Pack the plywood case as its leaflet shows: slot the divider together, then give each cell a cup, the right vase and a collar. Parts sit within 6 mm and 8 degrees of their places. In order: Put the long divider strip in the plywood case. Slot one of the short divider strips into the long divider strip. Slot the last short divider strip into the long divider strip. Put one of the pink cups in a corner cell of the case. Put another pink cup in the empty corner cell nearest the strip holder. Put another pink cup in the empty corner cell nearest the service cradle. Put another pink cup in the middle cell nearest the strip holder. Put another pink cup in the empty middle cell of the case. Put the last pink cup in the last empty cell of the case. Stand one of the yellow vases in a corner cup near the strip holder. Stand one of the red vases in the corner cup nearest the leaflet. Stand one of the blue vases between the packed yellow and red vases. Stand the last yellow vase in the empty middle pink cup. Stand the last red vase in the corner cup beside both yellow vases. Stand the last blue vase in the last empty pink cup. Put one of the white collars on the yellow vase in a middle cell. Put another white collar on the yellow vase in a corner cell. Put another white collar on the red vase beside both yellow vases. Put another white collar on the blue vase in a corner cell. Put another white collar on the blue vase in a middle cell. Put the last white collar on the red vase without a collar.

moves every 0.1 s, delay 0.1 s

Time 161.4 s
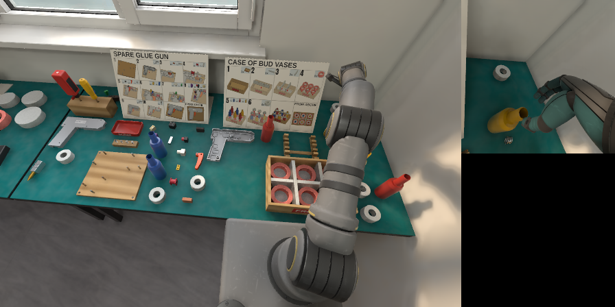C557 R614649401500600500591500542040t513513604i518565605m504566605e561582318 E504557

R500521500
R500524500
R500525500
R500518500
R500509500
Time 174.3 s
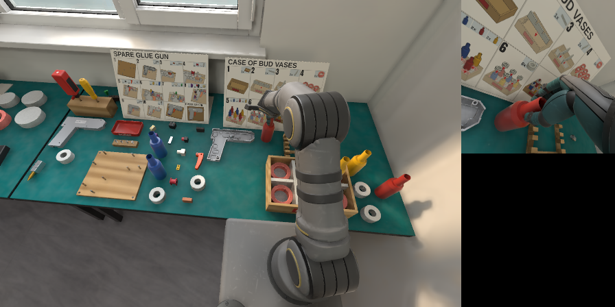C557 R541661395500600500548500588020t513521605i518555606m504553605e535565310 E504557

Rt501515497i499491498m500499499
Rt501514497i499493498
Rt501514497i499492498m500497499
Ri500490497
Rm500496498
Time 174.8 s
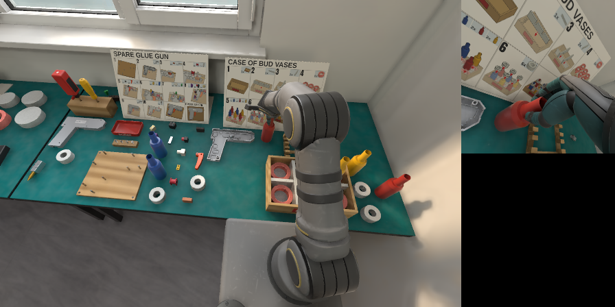C557 R541661395500600500548500588018t512524605i518554606m503554605e535565310 E504557

Rt502514496
Ri499490497
R501498500t502515496
R501488500
R501475500i499489497
R500459500500501500500t502515495
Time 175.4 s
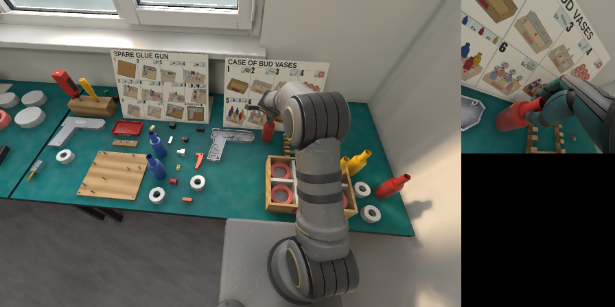C557 R541659395500600500548500588017t512524605i518554606m503553605e536564308 E504557

R500449498500503500500t502516495i499489496
R503450488500509500500t503517495i499488496m500495499
R505458475500515500500m500495498
R507472459500519500500
R509482447500522500500
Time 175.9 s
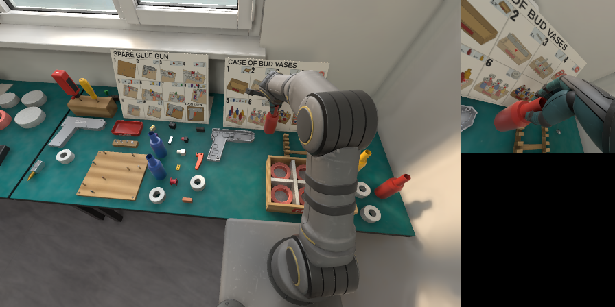C557 R542640390500600500558500581017t513524605i518554606m503553605e538555297 E504557

R512488439499522500500
R513490437499523500500
R513491436499523500500
R512492437499523499500
R511496440499523499500
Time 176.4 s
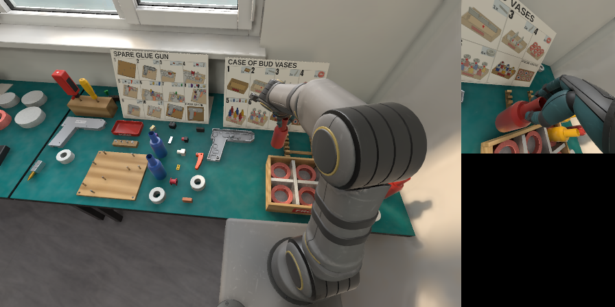C557 R547635365500600501581500558017t513524605i518554606m503553605e539546280 E504557

R510503446499522500500
R508516464499518500500
R505528481499513500500
R502535494
R500534499
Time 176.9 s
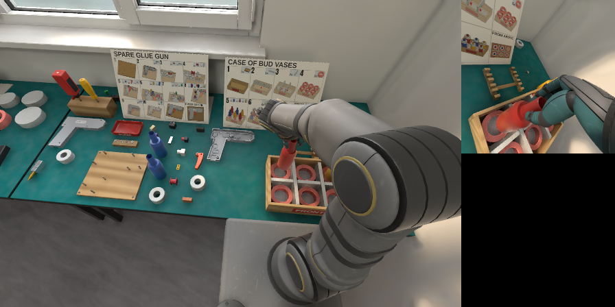C557 R550640348500600500594500535017t513524605i518554606m503553605e539545277 E504557

R500523500500501500500
hold
R501503500
Rt501517495i499487496
hold
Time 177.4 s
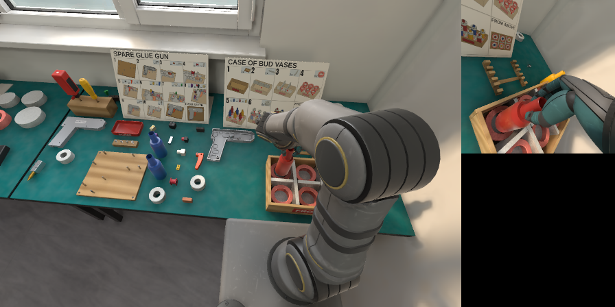C557 R550648348500600500594500533017t513524605i518554606m503553605e537547281 E504557

hold
R500502499501500500500
R499505499503500500500
R499507499
R499508500
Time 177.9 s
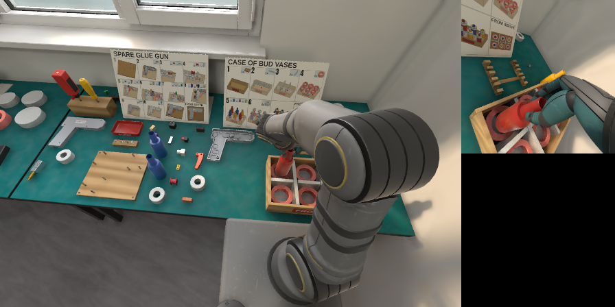C557 R550649347500600502594499533017t512524605i518553606m503553605e537547281 E504557

R500511500
R501514500
R501514500
R501511500
R501507500
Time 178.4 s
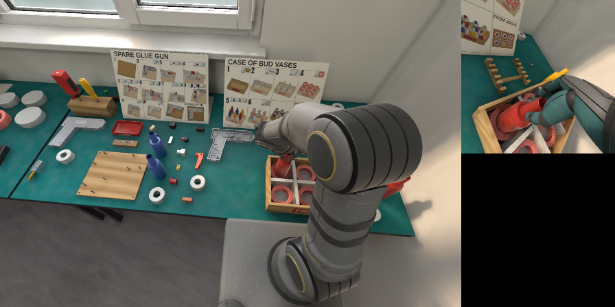C557 R549655347500600503594499533017t512524605i518553606m503553605e536548285 E504557

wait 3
Rt502513496i499490497m501497499
Rt501505499i500497499m500499500
Rt500499500i500501500m500501500
Rt500499500
Rt500498500i500502500m500502500
Rt500498500i500502500m500503500
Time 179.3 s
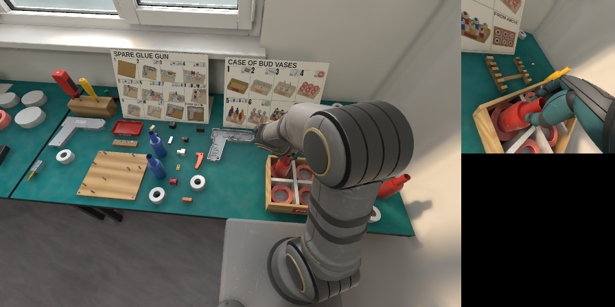C557 R549656347500600503594499533021t511521605i518555606m503555605e535549286 E504557

Rt500495500i500507500m500506500
Rt501493500i500508500m500508500
Rt501495499
hold
hold
hold
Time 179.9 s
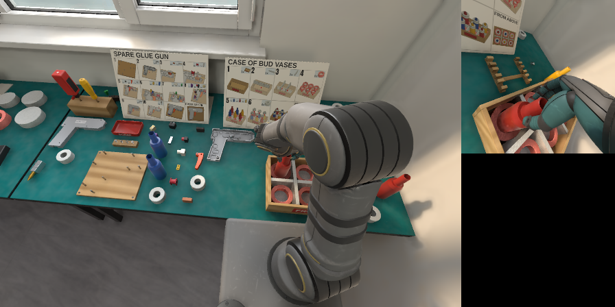C557 R549656347500600503594499533036t512515604i518564606m503563605e535549286 E504557

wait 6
R500490500
R500480500t500498500i500502499m501502500
R498466501500497500500
R494460502500494500500t500498501
R475469506500488500500m500501500
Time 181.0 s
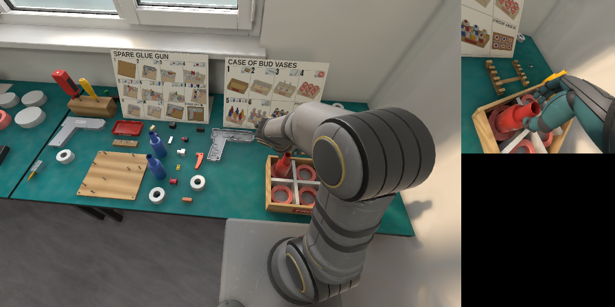C557 R549646347500600503593499536039t512513604i518565605m504565605e538546279 E504557

R455483510499482500500
R440495514499478499500
R435499515499477500500
R434500515500476500500
R434500515500476501500
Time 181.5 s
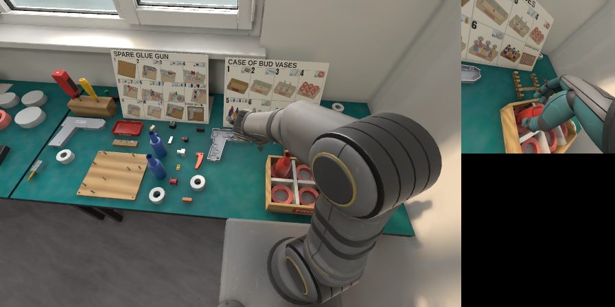C557 R525642352500600502579499562040t512513605i518566605m504566605e534546279 E504557

R434500515500476500500
R434500515499476500500
R434500515499476500500
R434500515500477501500
R435500515500477501500
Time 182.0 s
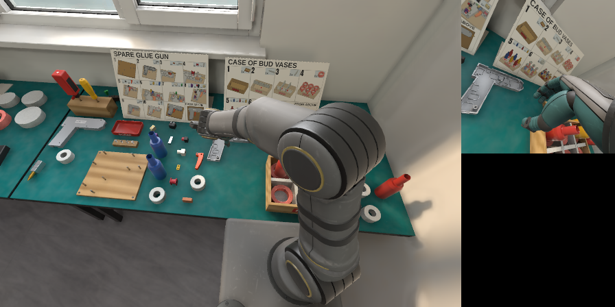C557 R496642359500600501552499585040t512513605i518566605m504566605e527550286 E504557

R434500515500476501500
R435499515500476501500
R434499515500476501500e483519522
R435499515500477500500
R435500515500477500500
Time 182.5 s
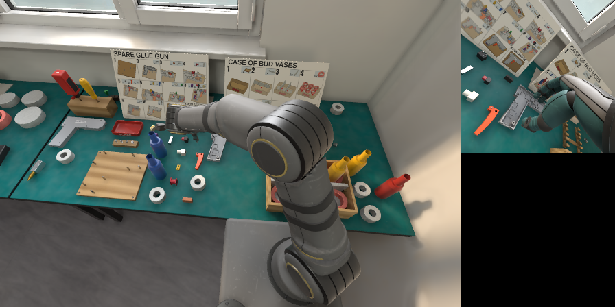C557 R468642364500600500519500598040t512513605i518566605m504566605e519558294 E504557

R435500515500476500500
R434500515500476501500
R434499516500476501500
R435499516501476501500
R441499514501478501500
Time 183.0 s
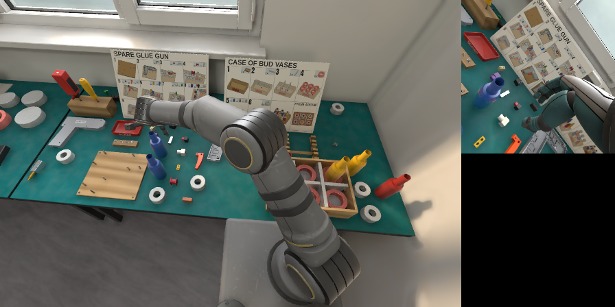C557 R439642370501600499484501599040t512513605i518566605m504566605e508573303 E504557

R450500512501481501500
R468500509500488501500
R485500505
hold
hold
